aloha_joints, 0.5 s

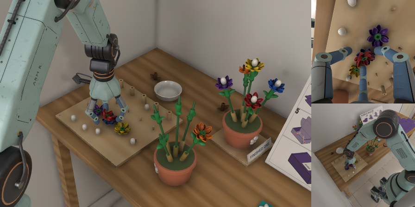R joints -26 32 108 -7 31 36, 404 215 827, 0 1 -100, 100 -6 0, 58, tips 0 -37 147, 32 19 147, -32 19 147. Torso joints 248. Base. Camera -164 -546 1658, 55 54 -64, 71 -71 2
[-0.458, 0.560, 1.888, -0.123, 0.546, 0.622, 0.41, 0.000, -0.037, 0.147, 0.032, 0.019, 0.147, -0.032, 0.019, 0.147, 0.248, 0.000, 0.000, 0.000]

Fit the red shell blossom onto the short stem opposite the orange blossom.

[-0.461, 0.514, 1.891, -0.115, 0.589, 0.615, 0.41, 0.000, -0.037, 0.147, 0.031, 0.018, 0.147, -0.032, 0.018, 0.147, 0.248, 0.000, 0.000, 0.000]
